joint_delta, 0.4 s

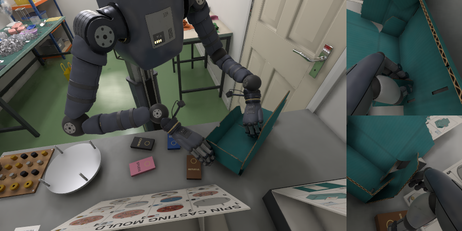R joints -4 39 -38 126 -18 -54 55, 445 -157 69, 38 5 -92, 92 13 38, 88, tips 15 -5 124, 21 97 125, 4 98 125, -13 98 122, -28 98 105. L joints 14 24 -31 97 45 -49 -57, 534 97 21, 46 1 -89, -25 96 -12, 0, tips 17 -40 124, 22 -53 125, 5 -49 124, -12 -46 121, -27 -50 108. Torso joints 761. Base. Camera 643 -435 634, -54 45 -71, 70 71 -9

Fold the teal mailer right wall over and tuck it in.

R493421475494401455513501t500500500i501500500m500500500r500500500l500500500 L500496496480506514487500t499470485i497521489m500513492r500502499l500500500
